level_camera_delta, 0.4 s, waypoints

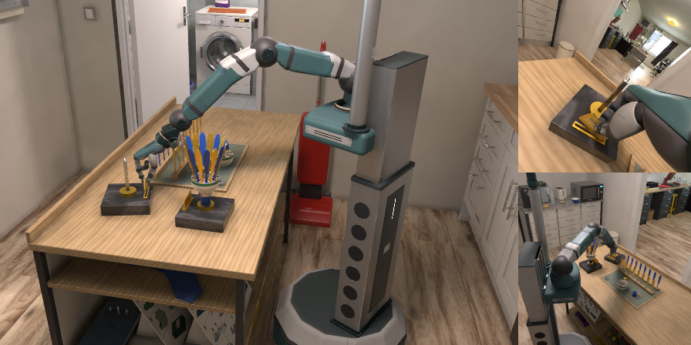R -365 787 1511, -4 99 -16, -100 -5 -3, 0, tips 15 38 124, 16 53 126, 6 45 62. Base. Camera 882, 1 45 90, 100 -3 0

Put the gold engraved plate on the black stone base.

R501503500500499499501t501508497i501493498m500500500 B500500500
